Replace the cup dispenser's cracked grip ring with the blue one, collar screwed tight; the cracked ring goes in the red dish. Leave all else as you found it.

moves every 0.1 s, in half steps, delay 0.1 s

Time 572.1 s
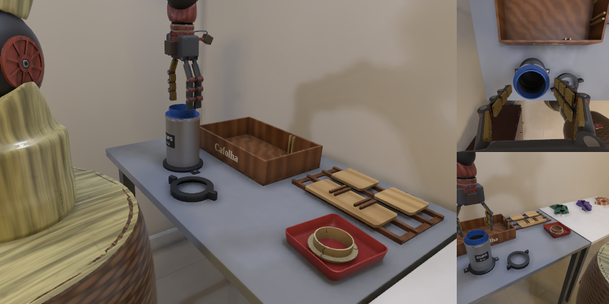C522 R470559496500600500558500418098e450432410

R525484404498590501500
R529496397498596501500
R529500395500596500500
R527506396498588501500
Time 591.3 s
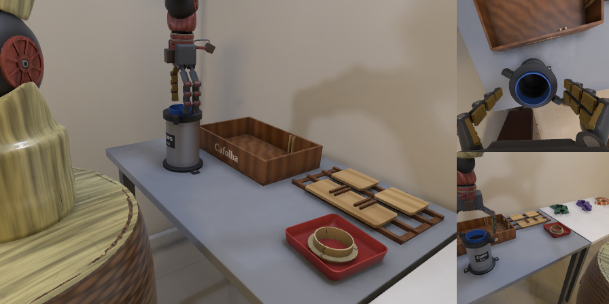C522 R470567499500600500550500414132e450436414

R501524496500456500500
R499504498502486499460
R499496496502498499460
R501496496500500500460
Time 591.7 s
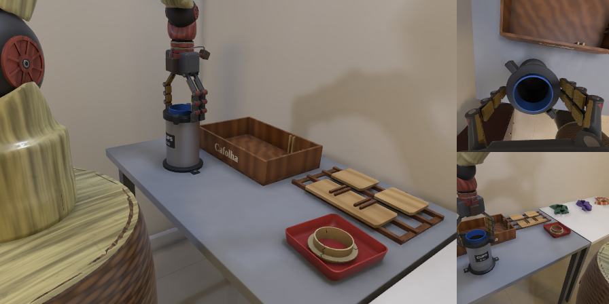C522 R470572499500600500573500431113e450439416

R501496496501500502490
R501496496501502502490
R501496496500502500490
R499496496500504500500
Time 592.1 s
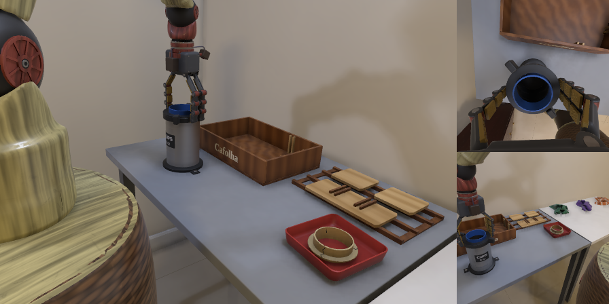C522 R470572499500600500573500431112e451439416

R499496496500524500500
R501496496500552500500
R501496496500576500500
R501498496500592500500
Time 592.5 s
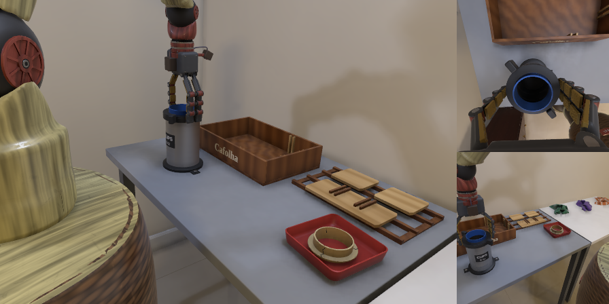C522 R470572499500600500552500415112e451439416

R499498496500598500500
R499498496500598500500
R499496498500598500500
R499496498501598502500
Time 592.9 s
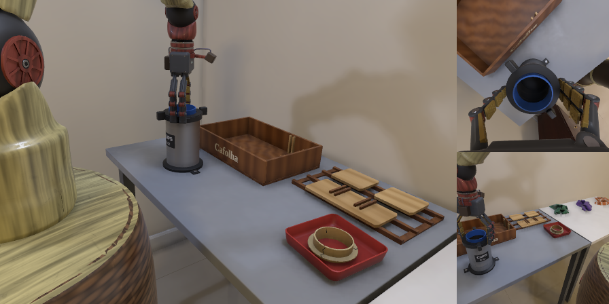C522 R470572498500600500482500402112e450439416

R499496498501598502500
R499496498500598500500
R499496498500600500500
R499496498500598500500
